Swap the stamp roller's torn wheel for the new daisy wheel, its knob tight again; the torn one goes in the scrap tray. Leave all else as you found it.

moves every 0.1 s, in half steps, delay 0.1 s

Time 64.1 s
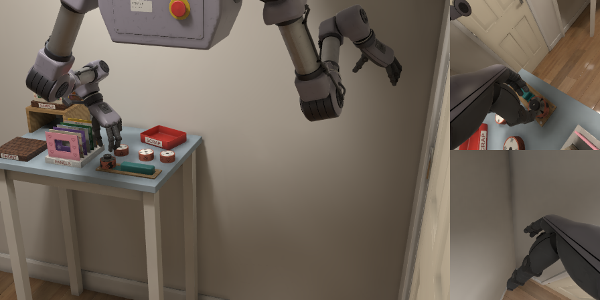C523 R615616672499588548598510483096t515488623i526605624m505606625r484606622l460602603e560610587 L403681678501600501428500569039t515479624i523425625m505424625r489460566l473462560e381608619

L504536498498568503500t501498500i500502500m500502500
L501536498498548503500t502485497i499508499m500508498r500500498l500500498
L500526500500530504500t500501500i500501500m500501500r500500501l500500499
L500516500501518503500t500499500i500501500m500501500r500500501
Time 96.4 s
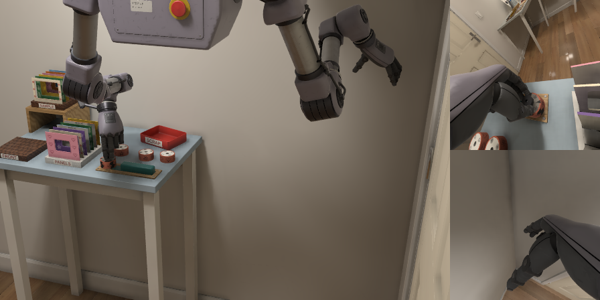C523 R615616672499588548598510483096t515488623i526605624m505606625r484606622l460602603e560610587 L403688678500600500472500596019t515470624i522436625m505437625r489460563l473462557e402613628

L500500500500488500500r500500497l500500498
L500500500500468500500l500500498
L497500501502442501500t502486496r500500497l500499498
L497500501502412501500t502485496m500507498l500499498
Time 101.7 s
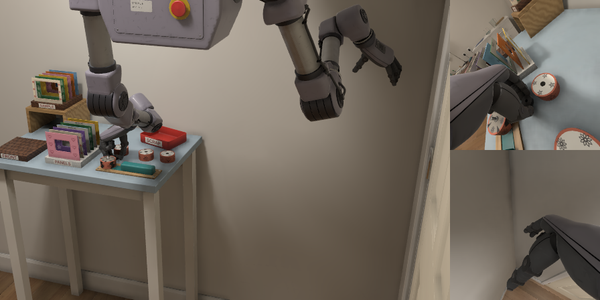C523 R615616672499588548598510483096t515488623i526605624m505606625r484606622l460602603e560610587 L406697694499600500596501471022t515472624i522433625m505435625r488458556l472460551e421619611

Lt500508501i501493500m500492500r500501505l500501504
Lt500508501i501494500m500496500r500501505l500501504
Lt500507501r500501506l500501505
L501496498i500501500l500501504
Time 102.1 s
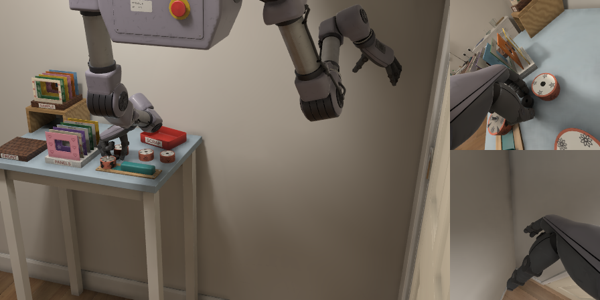C523 R615616672499588548598510483096t515488623i526605624m505606625r484606622l460602603e560610587 L406697694499600500596501471035t515477624i523426625m505428625r489460561l473461555e421619611

L501486498t500507500i500501500m500498500r500500503l500501503
L500470500497504501500t500502500m500498500r500500502
L501458498493510503500t500499500i500498500m500497500l500500501
L501454491480534509500t500499500i500497500m500497500
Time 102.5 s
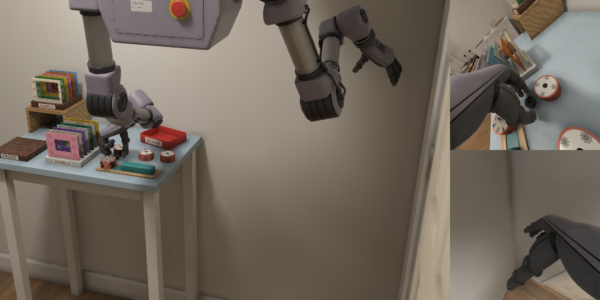C523 R615616672499588548598510483096t515488623i526605624m505606625r484606622l460602603e560610587 L406693694499600499595500469042t515483625i523427625m505426625r489460566l473462559e421619610

L502460482465560518500
L501470472457578528500t500503500i500496500m500496500
L503480469457584535500t500501500i500499500m500499500
L505488465464584543500t500504500i500496500m500496500
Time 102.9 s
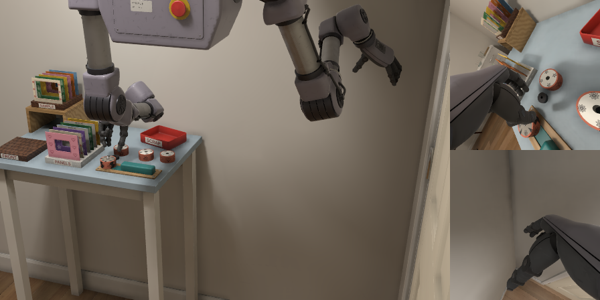C523 R615616672499588548598510483096t515488623i526605624m505606625r484606622l460602603e560610587 L406685689480596479573501431046t515484625i523423625m505422625r489460566l473462559e421619605

L505492465471584548500t500501500i500499500m500499500
L505500461478584550500t500504500i500496500m500496500
L502504459486582550500t500501500i500499500m500499500
L501510461493572545500t500504500i500496500m500496500
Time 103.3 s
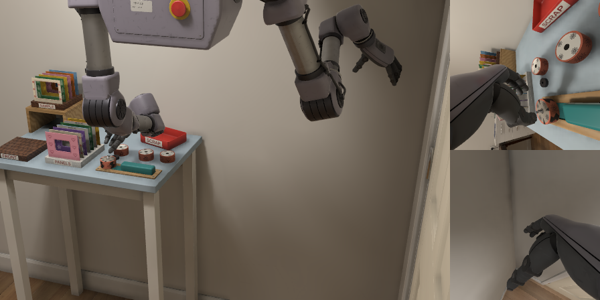C523 R615616672499588548598510483096t515488623i526605624m505606625r484606622l460602603e560610587 L405683682437577488520501402052t515486625i524420625m505419625r489460566l473462559e423618592

L501512468499560539500t500501500i500499500m500499500
L499510478502542527500t500504500i500496500m500496500
L498508487502526515500t500504500
L499504494501512506500
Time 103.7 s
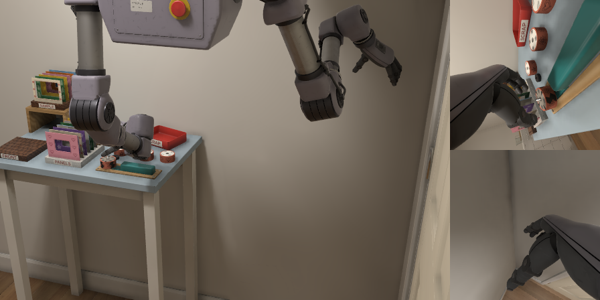C523 R615616672499588548598510483096t515488623i526605624m505606625r484606622l460602603e560610587 L405684677420558514482500402058t515489625i524417625m505416625r489460566l473462559e418616580

hold
hold
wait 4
L497500501
hold
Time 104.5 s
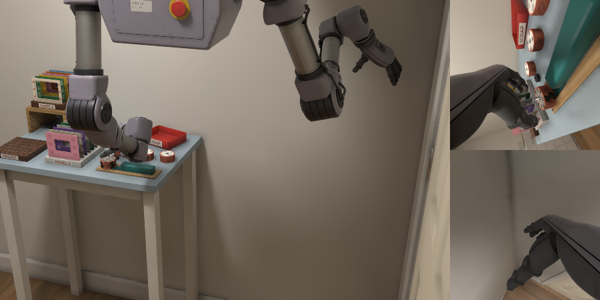C523 R615616672499588548598510483096t515488623i526605624m505606625r484606622l460602603e560610587 L405684677420557517479500402062t515492625i524415625m505415625r489460566l473462559e417616579

hold
hold
L500506500t500499500
L500514500i500501500m500501500
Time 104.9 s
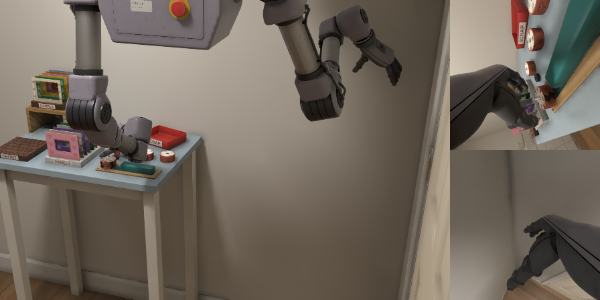C523 R615616672499588548598510483096t515488623i526605624m505606625r484606622l460602603e560610587 L405684677420557517479500402062t515492625i524415625m505415625r489460566l473462559e416616579

L499524502t501496500i500503500m500502500
L499532502500502500500t500499500i500502500
L499532502t500497500i500502500m500502500
L500528500t500500499i500500501m500501500
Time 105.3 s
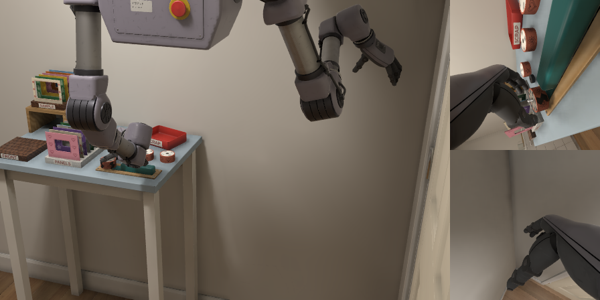C523 R615616672499588548598510483096t515488623i526605624m505606625r484606622l460602603e560610587 L404690677420557518478500402057t515489625i524417625m505417625r489460566l473462559e416616581

L501520498i500499500
L500512500t500499500i500502500m500502500
L500506500t500496501i499506500m500505500
L500504500t500495501i499509500m500505500
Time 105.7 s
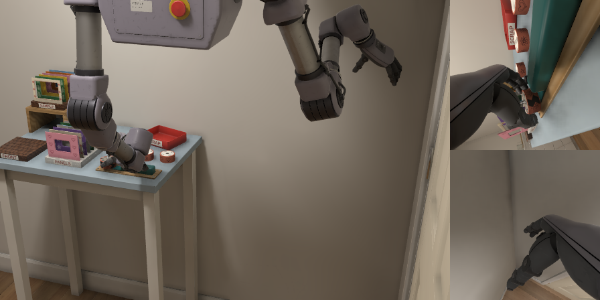C523 R615616672499588548598510483096t515488623i526605624m505606625r484606622l460602603e560610587 L404693677420557518478500402055t515488624i524418625m505418625r489460566l473462559e416617584

Lt500495500i500505500m500505500
Lt500501500i500500499m500505500
Lt500500499i500502500m500501500
Lt501491499i500506499m500503499r500500499l500500499
Lt501482497i499510499m500506498r500500497l500500497
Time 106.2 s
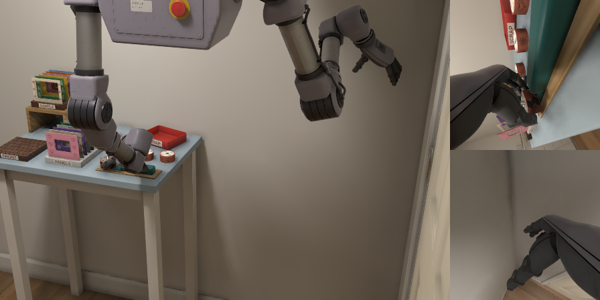C523 R615616672499588548598510483096t515488623i526605624m505606625r484606622l460602603e560610587 L404694677420557518478500402049t515487625i523423625m505424626r489460566l473462559e416617584

L500494500t502477496i499512498m500509497
L500486500r500500497l500500498
L500474500t502478496i499513498m500510498r500500497l500500498
L502464501r500500497l500500498
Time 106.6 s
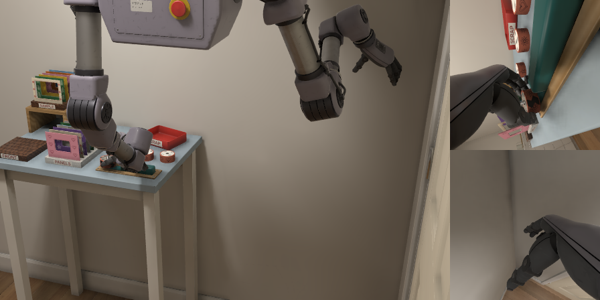C523 R615616672499588548598510483096t515488623i526605624m505606625r484606622l460602603e560610587 L404692677420557518478500402045t515484624i523424625m505424625r489460563l473462556e416617583

L502460501r500500497l500500498
L500462500
L500470500m500510497r500499497l500499498
L500482500
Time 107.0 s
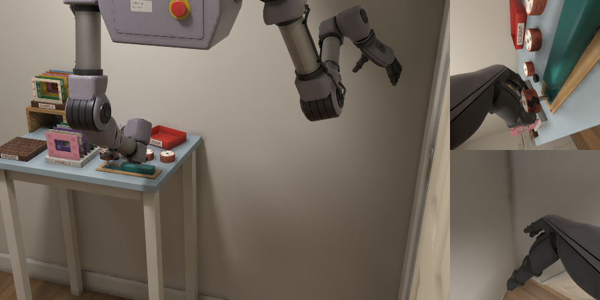C523 R615616672499588548598510483096t515488623i526605624m505606625r484606622l460602603e560610587 L405685677420558518478500402045t515485624i523424625m505425625r489460559l473462554e416616579

L500492500
Lt502477496r500499499l500499498
hold
hold
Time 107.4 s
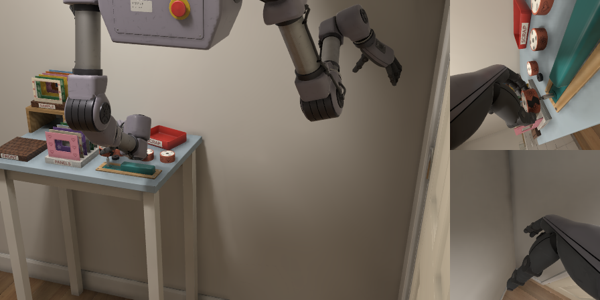C523 R615616672499588548598510483096t515488623i526605624m505606625r484606622l460602603e560610587 L404682677420557518478500402045t515485624i523424625m505425625r488459557l472461552e416615578

L505498508499504497500r500499499l500499499
L510494518498512492500
L520490536494524482500
L530488551491536476500
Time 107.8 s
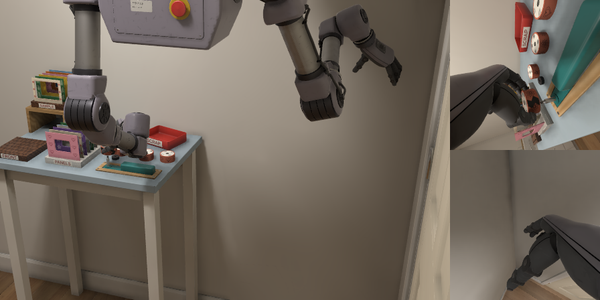C523 R615616672499588548598510483096t515488623i526605624m505606625r484606622l460602603e560610587 L406682680423561521473499404045t515485624i523424625m505425625r488458556l472460550e416615578

L536486564490544475500
L539486571489546477500
L539488571490546482500
L539492566493544489500
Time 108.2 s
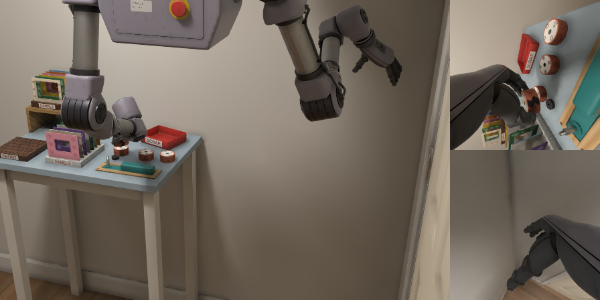C523 R615616672499588548598510483096t515488623i526605624m505606625r484606622l460602603e560610587 L414680694444574536445499416045t515485624i523424625m505425625r488458556l472460550e413616581

L541496567494546494500
L542496573496550495500
L547500580498556499500
L550502583502558501500
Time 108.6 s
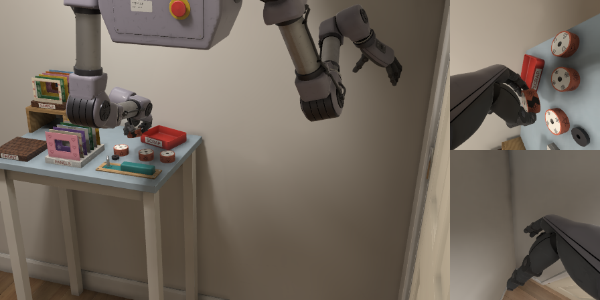C523 R615616672499588548598510483096t515488623i526605624m505606625r484606622l460602603e560610587 L423679709462578550420500440045t515485624i523424625m505425625r488458556l472460550e413618593

L554504585510560504500
L552508584516560505500
L545512575520554505500
L539516566526548504500
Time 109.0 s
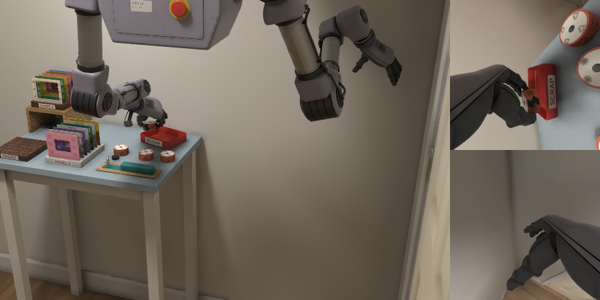C523 R615616672499588548598510483096t515488623i526605624m505606625r484606622l460602603e560610587 L435680727484571568403500478045t515485624i523424625m505425625r488458556l472460550e411618613

L530528554527540502500
L523542540523530500500
L511552523514516499500
L503560507
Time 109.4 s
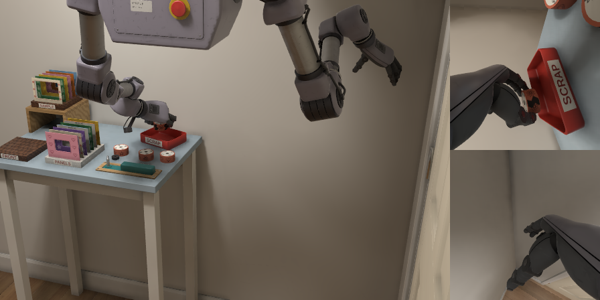C523 R615616672499588548598510483096t515488623i526605624m505606625r484606622l460602603e560610587 L442685739502557582400500502045t515485624i523424625m505425625r488458556l472460550e410614630

L499550497
L501532498
L500518500
L500510500t502482497i499510498m500508498
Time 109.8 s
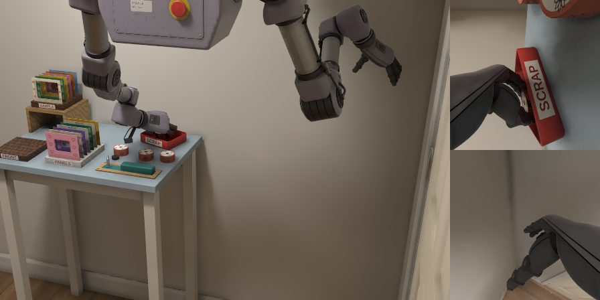C523 R615616672499588548598510483096t515488623i526605624m505606625r484606622l460602603e560610587 L442694739503557582400500503045t515485624i523424625m505425625r488458556l472460550e412609641

Lt501493499i500504499m500503499
L501504498t500501500i500499500m500499500
hold
Li500499500m500499500
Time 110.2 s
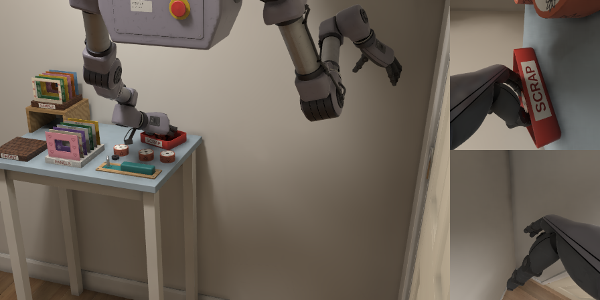C523 R615616672499588548598510483096t515488623i526605624m505606625r484606622l460602603e560610587 L442695739503557582400500503048t514487624i523423625m505424625r488458556l472460550e412608644

Lt501500500i500499500m500499500
Lt500502500i500497500m500497500
Lt500504500i500496500m500496500
hold
L500496500t500501500i500498500m500498500r500502504l500502504
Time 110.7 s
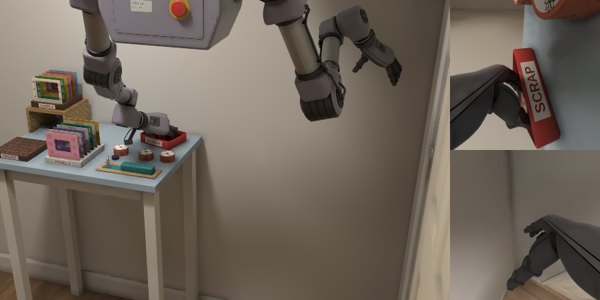C523 R615616672499588548598510483096t515488623i526605624m505606625r484606622l460602603e560610587 L442695739503557582400500504055t514490624i524420625m505420625r488458556l472460550e412608644

L500490500t501499500m500499500r500503506l501503505
L500482500t501498500m500499500r500502507l501502506
L500468500r500500506l500501505
L500456496497500501500t500499500
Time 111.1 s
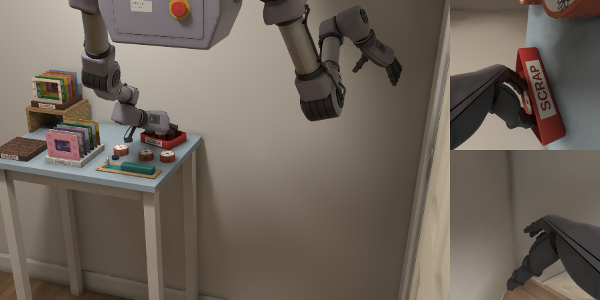C523 R615616672499588548598510483096t515488623i526605624m505606625r484606622l460602603e560610587 L442692739503557582400500504056t515489624i524418625m505419625r489460563l473463556e412610641

L499448490493494500500l500500502
L498452480484484499500i500499500m500499500r500500501
L497466467473472498500l500500501
L495482455469460497500t500501500i500499500m500499500
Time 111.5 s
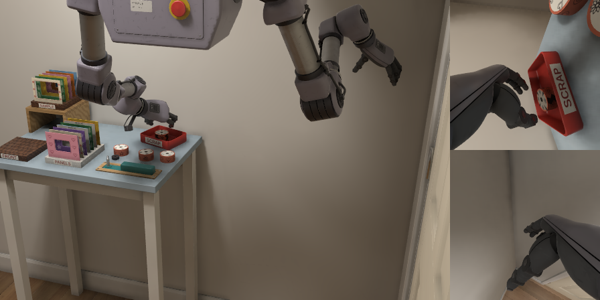C523 R615616672499588548598510484096t515488623i526605624m505606625r484606622l460602603e560610587 L441683736497564577400500497056t515489624i524418625m505418625r489460565l473463559e411614629

L492492441472450497500
L489496430477440495500i500499500m500499500
L488502424489438495500t500501500
L490506428498440499500t500501500i500499500m500499500
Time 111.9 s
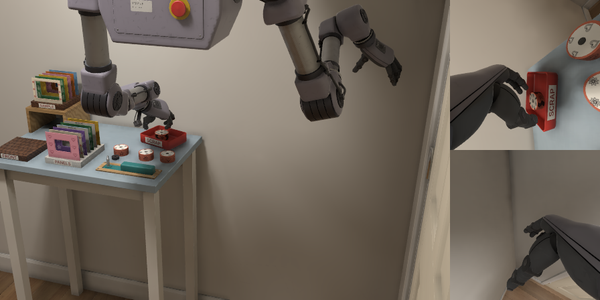C523 R615616672499588548598510483096t515488623i526605624m505606625r484606622l460602603e560610587 L439681723475578558408500461057t515489624i524417625m505417625r489460566l473463560e417618613

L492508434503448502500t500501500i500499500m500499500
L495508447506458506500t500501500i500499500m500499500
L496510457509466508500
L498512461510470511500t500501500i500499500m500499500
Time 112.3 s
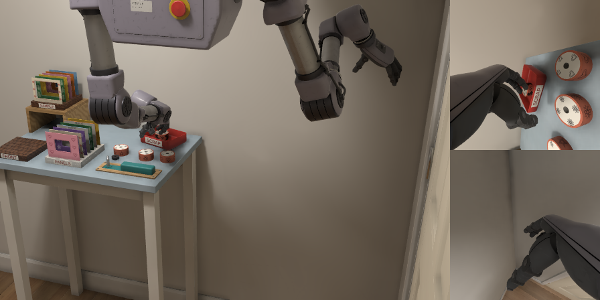C523 R615616672499588548598510483096t515488623i526605624m505606625r484606622l460602603e560610587 L436682710456576548426499432059t515490624i524416625m505416625r489460566l473463560e426619598

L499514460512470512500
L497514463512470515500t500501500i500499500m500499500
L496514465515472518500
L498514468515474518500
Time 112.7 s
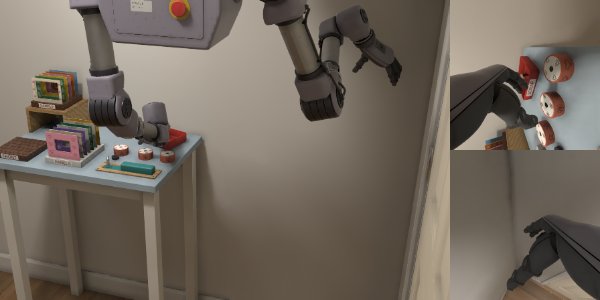C523 R615616672499588548598510483096t515488623i526605624m505606625r484606622l460602603e560610587 L435684701439567542443499418061t515491624i524415625m505415625r489460566l473463560e427618593

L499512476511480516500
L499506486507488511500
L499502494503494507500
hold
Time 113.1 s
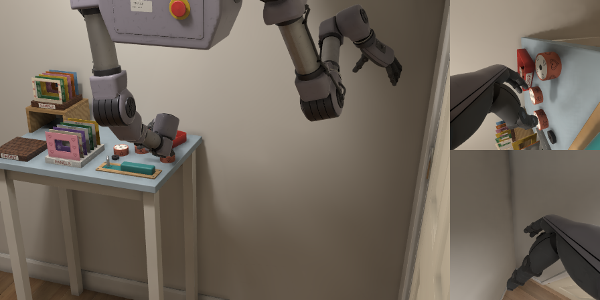C523 R615616672499588548598510483096t515488623i526605624m505606625r484606622l460602603e560610587 L434686697427557538454500411061t515491624i524415625m505415625r489460566l473463560e429618593

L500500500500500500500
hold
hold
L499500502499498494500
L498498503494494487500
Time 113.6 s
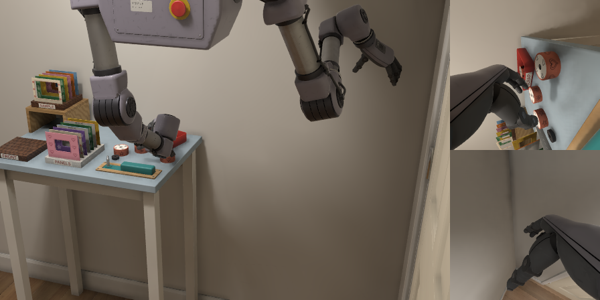C523 R615616672499588548598510483096t515488623i526605624m505606625r484606622l460602603e560610587 L434686697427557537454500411061t515491624i524415625m505415625r489460566l473463560e429618593

L495496509489488477500
L494494513484482464500
L489492521482470449500
L488492528481456439500
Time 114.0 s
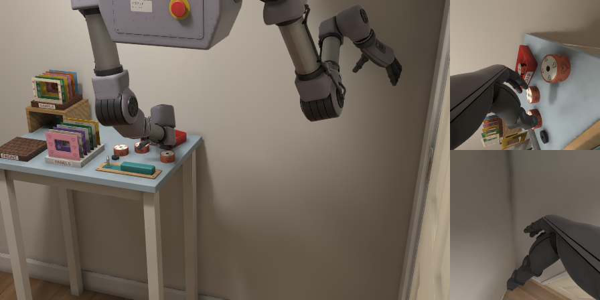C523 R615616672499588548598510483096t515488623i526605624m505606625r484606622l460602603e560610587 L433686698438574525464501407061t515491624i524415625m505415625r489460566l473463560e431618594

L487494537489438446500
L485498543495418462500
L483500546497408489500
L483500551496404510500
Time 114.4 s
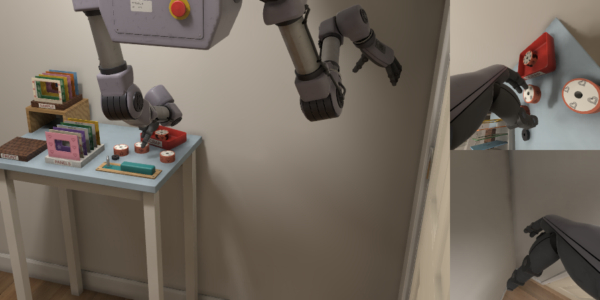C523 R615616672499588548598510483096t515488623i526605624m505606625r484606622l460602603e560610587 L431686705462592495512500401061t515491624i524415625m505415625r489460566l473463560e432618604

L485496547498414511500
L484492537504428500500
L485496524506450494500
L492498514506470494500
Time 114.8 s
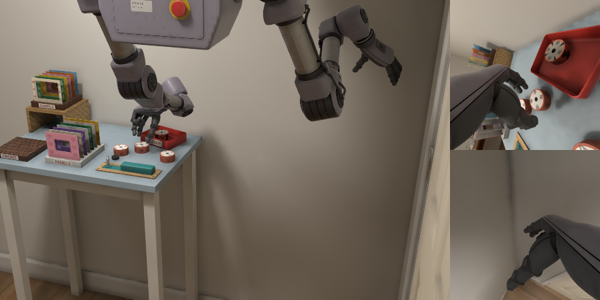C523 R615616672499588548598510483096t515488623i526605624m505606625r484606622l460602603e560610587 L428686712469592475564500423061t515491624i524415625m505415625r489460566l473463560e439612630

L497500505502486497500
hold
hold
hold
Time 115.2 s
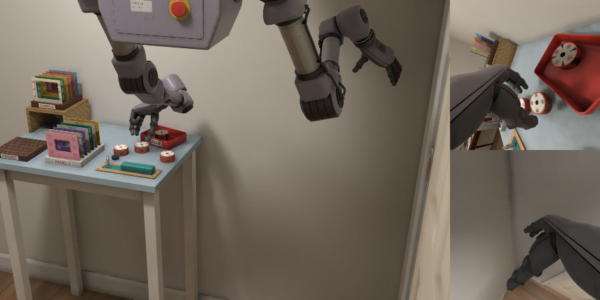C523 R615616672499588548598510483096t515488623i526605624m505606625r484606622l460602603e560610587 L427686714473593473570500429061t515491624i524415625m505415625r489460566l473463560e439610635

hold
L500508500
L500516500t500499500
L499524502i500501500m500501500
L501528503t500498500i500502500m500502500
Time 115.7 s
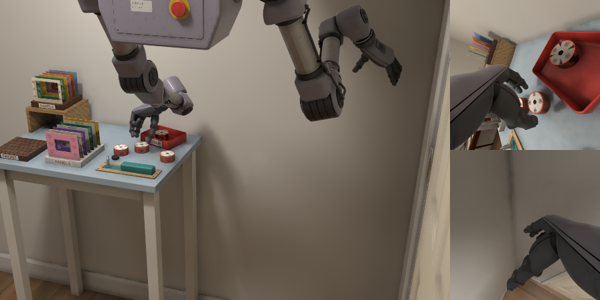C523 R615616672499588548598510483096t515488623i526605624m505606625r484606622l460602603e560610587 L427688713473593473570500429061t515491624i524415625m505415625r489460566l473463560e439610636

L501530503t500496500
L502528501t501491500i500504500m500504500r500500498l500499498
L500520500t500499500i500501500m500501500r500500501l500499500
L500512500t500501500i500501500m500501500r500500501l500500501
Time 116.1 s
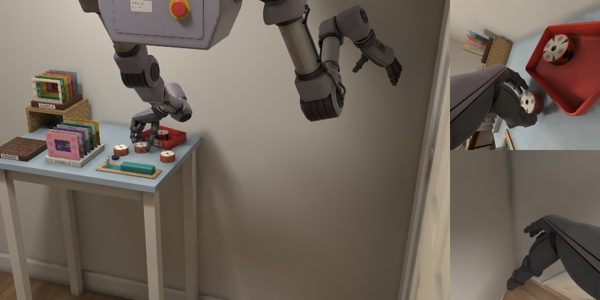C523 R615616672499588548598510483096t515488623i526605624m505606625r484606622l460602603e560610587 L427694714473592473570500429052t515485624i524418625m505418625r489460565l473462559e440607641

L500506500t500499500i500504500m500504500
L500504500t500496500i500505500m500505500
Li500505500m500505500
Lt500501500i500505500m500500501
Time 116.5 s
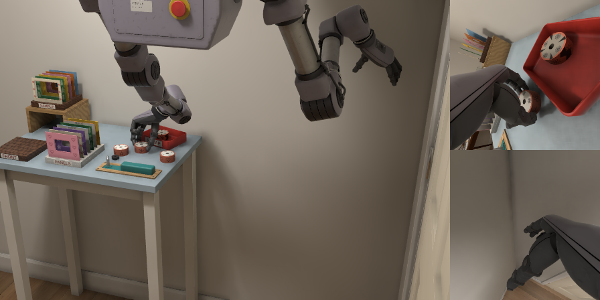C523 R615616672499588548598510483096t515488623i526605624m505606625r484606622l460602603e560610587 L427695714473593473570500429048t515485624i523422625m505422625r489460566l473462560e440607642

Lt500497500i500501500m500501500l500500499
Lt501488498i500504499m500505498r500500498l500500498
Lt501479496i499508498m500509497r500500497l500500497
Lt502478495i499510498m500510497r500500497
L502496501t501478496i499512499m500512498r500500497l500500498
L500490500r500500497l500500498
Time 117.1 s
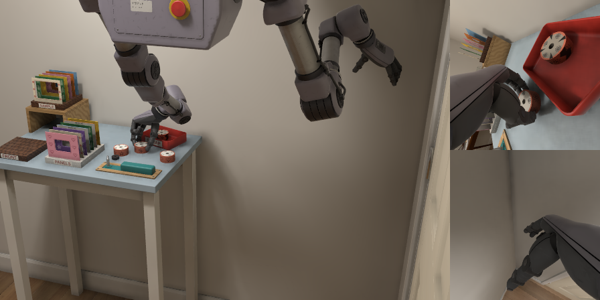C523 R615616672499588548598510483096t515488623i526605624m505606625r484606622l460602603e560610587 L427695714473593473570500429045t515483624i523423625m505422625r489460563l473462557e440607642

L500478500m500512497r500500497l500500498
L500464500t502478496i499511498r500500497l500500498
L493454489502504501500
L479452466502510501500m500511497r500499497l500499498
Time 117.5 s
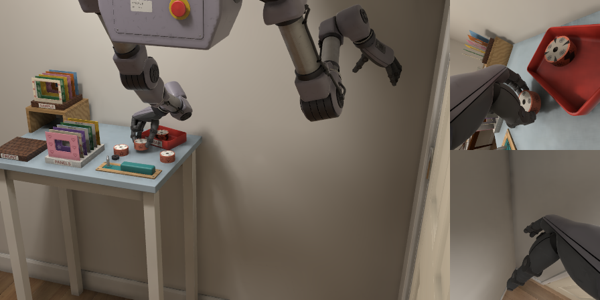C523 R615616672499588548598510483096t515488623i526605624m505606625r484606622l460602603e560610587 L427691714473593474570500429045t514483624i523424626m505423625r489460560l473462555e439609638

L462460439500518500500
L449472422500524500500
L443482413499526502500r500499499l500499498
L442488408499526502500
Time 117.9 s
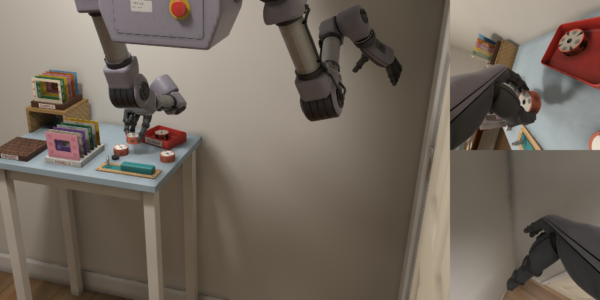C523 R615616672499588548598510484096t515488623i526605624m505606625r484606622l460602603e560610587 L421682704471593478562500421045t514483624i523424626m505423625r488459557l473461553e433617618

L444488412500526500500
L445488414500526500500
L450494425499522502500
L465506446499516502500
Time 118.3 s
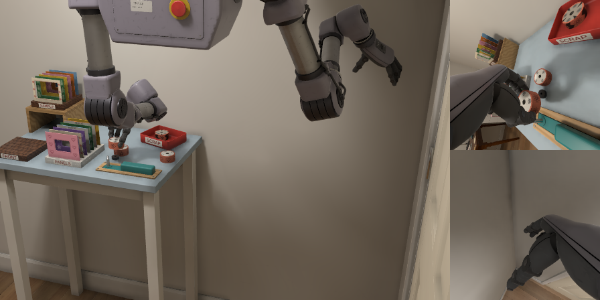C523 R615616672499588548598510484096t515488623i526605624m505606625r484606622l460602603e560610587 L409680685467593483546500411045t514483624i523424626m505423625r488458556l472461551e422618593

L481514470500510500500
L491514488
L498508499
L502504501t503477495r500499499l500499500
